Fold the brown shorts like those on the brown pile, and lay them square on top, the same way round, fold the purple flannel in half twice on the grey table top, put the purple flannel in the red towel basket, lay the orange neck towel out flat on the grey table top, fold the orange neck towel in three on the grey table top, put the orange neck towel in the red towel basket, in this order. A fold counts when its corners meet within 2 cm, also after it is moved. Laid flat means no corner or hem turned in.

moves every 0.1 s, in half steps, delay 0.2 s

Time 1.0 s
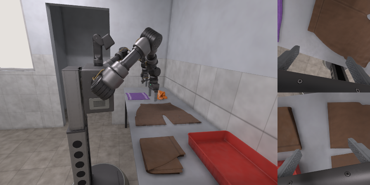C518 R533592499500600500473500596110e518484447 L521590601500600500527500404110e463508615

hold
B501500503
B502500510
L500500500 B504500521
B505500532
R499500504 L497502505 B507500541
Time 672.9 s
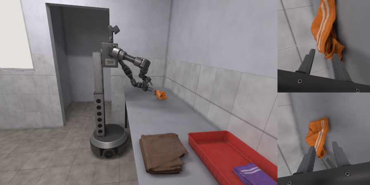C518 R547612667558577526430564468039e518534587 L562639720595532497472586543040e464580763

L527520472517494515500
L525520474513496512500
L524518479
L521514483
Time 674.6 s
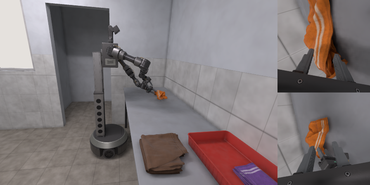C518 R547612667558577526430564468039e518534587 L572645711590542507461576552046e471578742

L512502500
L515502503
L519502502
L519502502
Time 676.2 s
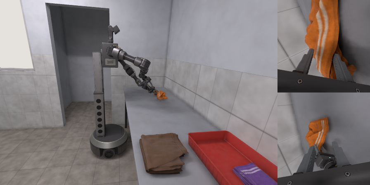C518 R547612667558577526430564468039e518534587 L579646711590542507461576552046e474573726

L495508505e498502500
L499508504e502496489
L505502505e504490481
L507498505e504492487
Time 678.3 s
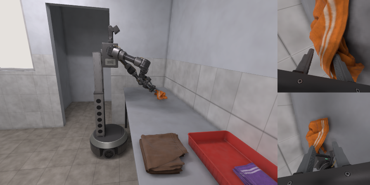C518 R547612667558577527430564468039e518534587 L582641713590542507460576551046e479570736

L506486501
hold
hold
hold
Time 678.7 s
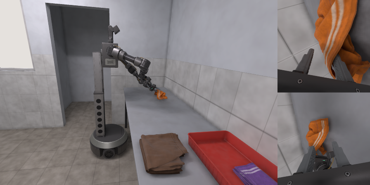C518 R547612667558577526430564468039e518534587 L584638713590542507460576551046e481568740

hold
hold
hold
L498500502
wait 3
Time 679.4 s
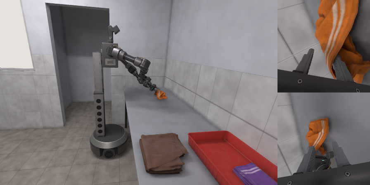C518 R547612667558577526430564468039e518534587 L584638713590542507460576551046e481568740

L500502500500500500490
L498502500500500500481
L496504501
L496504503500500500480
L499504504
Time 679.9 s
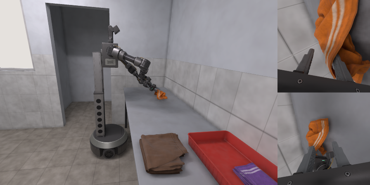C518 R547612667558577526430564468039e518534587 L584638713590542507460576551038e481568740

L498504502500500500491
L498504502
L496504503500500500495
hold
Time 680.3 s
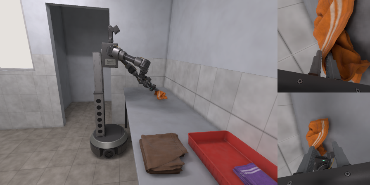C518 R547612667558577526430564468039e518534587 L583639714590542507460576551009e480569740

L498502502
hold
hold
hold
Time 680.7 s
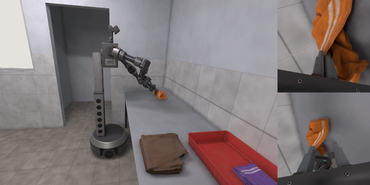C518 R547612667558577526430564468039e518534587 L583640714590542507460576551003e480569740

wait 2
L498494500
R498500498502500498500 L496486499500502500500
R495502495501498496500 L491470496502504500500
R492504491503498495500 L486458493504504499500
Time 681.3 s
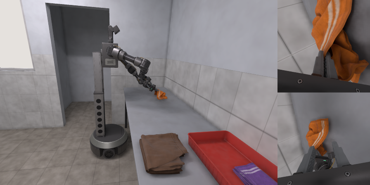C518 R547612667558577526430564468039e518534587 L583640714590542507460576551003e480569740

R492504491503498495500 L480444492504504499500
R492504489505498493500 L478436490504506499500
R491504487504496491500 L478434490504506501500
R492502489505496493500 L478434492504506501500
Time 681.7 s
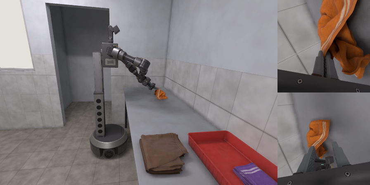C518 R546613666560575528432566468039e517535584 L580632713591542506462575554003e482566752

R492502489507496494500 L476432495504506501500
R492500491509498494500 L474434495506508501500
R492502491509498494500 L477434497506510501500
R494500493511498494500 L477436497506510501500e511458547
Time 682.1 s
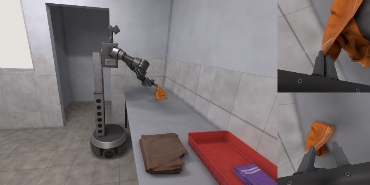C518 R545613664563571532436570469039e515536579 L575619712590543504463573557003e485559764

R494500493511498496500 L475436499506510501500
R494500493511498496500 L475436497506510501500
R494500493511498496500 L473434499507510503500
R493500493511498494500 L474434501507510503500
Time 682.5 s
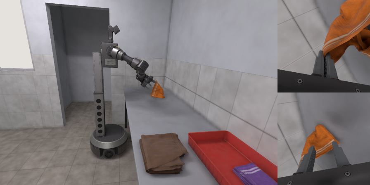C518 R544614662565566537439575473039e512537575 L571607711590543500466570562003e487552773

R494498493513498493500 L474436501506510501500
R495500495513498495500e487512488 L474436501506510501500
R497498495511498496500 L474436503506510501500
R497500495511498496500 L473436506507510503500
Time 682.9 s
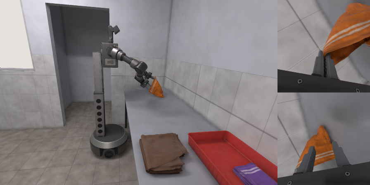C518 R543614661566561543442578478039e509541571 L565594711589545495470567568003e487546781

R497500495509498494500 L475444505505510503500
R497498495509500494506e478522484 L476450505504508501500
R497498496505500497500 L482464504504506501500
R500500498504500499500 L490476502
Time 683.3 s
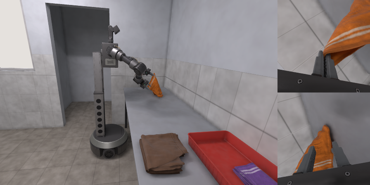C518 R542613660567556548445582483039e506543569 L560582712588546491473564572003e484544788

L496488501
R500500500502500500500 L500496502
hold
hold
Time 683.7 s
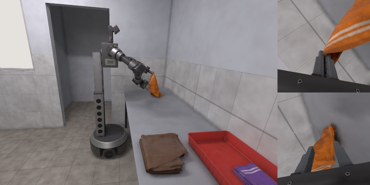C518 R542613659568553550446583486045e504545568 L558577712588547490475563574003e482545790

hold
hold
hold
hold
